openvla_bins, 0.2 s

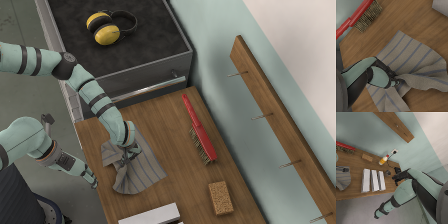R -232 163 1077, -7 49 87, 92 37 -13, 81, tips 13 -10 103, 18 89 104, 3 90 105. L -152 174 1499, -47 63 61, -72 13 -68, 0, tips 13 -32 105, 18 -43 106, 5 -41 106. Camera 2244, 7 -49 -87

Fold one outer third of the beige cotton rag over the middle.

128 128 128 128 128 128 255 128 128 128 128 128 128 128 128 128 122 131 126 128 128 128 1 128 128 128 128 128 128 128 128 128
